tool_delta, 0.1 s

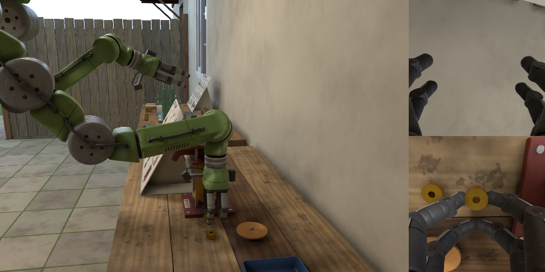R 29 450 840, -1 100 0, -14 0 99, 19, tips 18 -18 146, 18 17 146, -18 4 142, -18 -6 143. L -96 105 1189, 80 41 43, -48 0 88, 102, tips 18 59 146, 18 -59 146, -18 -59 146, -18 59 146. Base. Camera 482, 0 25 97, 100 0 0

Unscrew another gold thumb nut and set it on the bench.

R501500516500500500485t500522490i500468483m500480488r500521489 L500500500500500500501t500499500i500500500m500500500r500500500 B500500500
